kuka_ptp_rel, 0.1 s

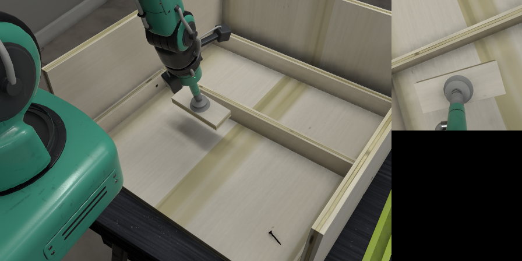R joints -2 13 76 71 -1 -1 -153, 499 17 106, 38 1 -92, -38 -91 -17, 0. Torso joints 829. Camera -93 -325 737, 59 36 -72, 50 -86 -1

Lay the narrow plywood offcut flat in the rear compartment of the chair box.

PTP_REL {A1 0.77, A2 1.58, A3 -1.21, A4 -1.53, A5 2.66, A6 1.17, A7 -3.37}
